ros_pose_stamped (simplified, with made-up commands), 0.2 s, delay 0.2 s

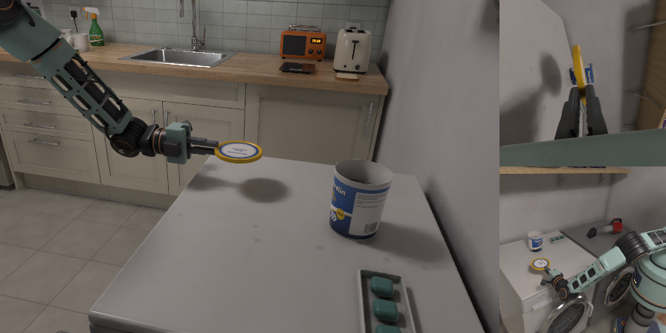R 733 108 84, 70 -71 0, 0 0 100, 8. Camera 368 -558 415, 50 75 -44, 84 -54 4
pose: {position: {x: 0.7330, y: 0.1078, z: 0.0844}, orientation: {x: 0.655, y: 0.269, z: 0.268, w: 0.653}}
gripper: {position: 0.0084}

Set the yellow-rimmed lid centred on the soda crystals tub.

pose: {position: {x: 0.7720, y: 0.0129, z: 0.1434}, orientation: {x: 0.655, y: 0.269, z: 0.268, w: 0.654}}
gripper: {position: 0.0002}
